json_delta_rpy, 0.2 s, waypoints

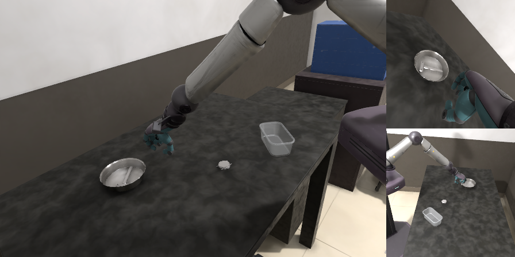R 303 635 95, 7 1 -100, 55 83 5, 18, tips 17 24 106, 17 69 108, 6 43 74, -10 40 66, -21 39 59. Camera -364 513 537, 88 1 -48, -4 -99 -9

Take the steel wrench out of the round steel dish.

{"arm": {"position": {"x": -11.3, "y": 70.5, "z": -2.0}, "rotation": {"roll": -0.4, "pitch": -1.7, "yaw": 17.0}, "grip": 0.12, "thumb": {"thumb_x": 0.0, "thumb_y": 6.0, "thumb_z": -2.0}, "index": {"index_x": 1.0, "index_y": -7.0, "index_z": -3.0}, "middle": {"middle_x": 1.0, "middle_y": 0.0, "middle_z": -1.0}, "ring": {"ring_x": 0.0, "ring_y": 0.0, "ring_z": -1.0}, "little": {"little_x": 0.0, "little_y": 0.0, "little_z": -1.0}}}
